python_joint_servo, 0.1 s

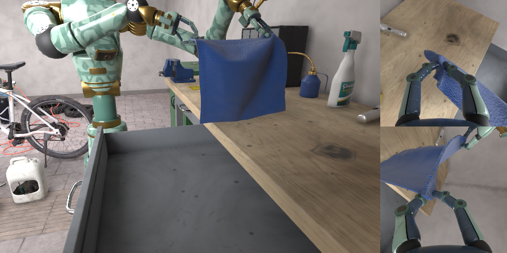R joints 73 -13 -64 75 49 -43 11, 416 295 1159, 34 87 -35, 12 33 94, 1, tips 0 -23 96, 0 -10 92. L joints 34 58 11 97 37 -90 111, 429 490 1156, 64 37 -68, 50 -87 0, 2, tips 0 3 97, 0 -10 97. Torso joints 450. Camera 1056 104 1152, -91 24 -35, 25 97 0
right.servo_j([1.268, -0.224, -1.114, 1.307, 0.863, -0.757, 0.194])
right.gripper.move(0.001)
right.move_thumb(0.000, -0.023, 0.096)
right.move_index(0.000, -0.010, 0.092)
left.servo_j([0.590, 1.016, 0.193, 1.689, 0.650, -1.578, 1.939])
left.gripper.move(0.002)
left.move_thumb(0.000, 0.003, 0.097)
left.move_index(0.000, -0.010, 0.097)
torso.move(0.450)

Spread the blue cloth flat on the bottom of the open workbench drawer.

right.servo_j([1.267, -0.224, -1.115, 1.307, 0.862, -0.756, 0.194])
right.gripper.move(0.000)
right.move_thumb(0.000, -0.014, 0.094)
right.move_index(0.000, -0.017, 0.087)
left.servo_j([0.587, 1.016, 0.194, 1.690, 0.651, -1.577, 1.939])
left.gripper.move(0.000)
left.move_thumb(0.000, -0.010, 0.090)
left.move_index(0.000, 0.010, 0.088)
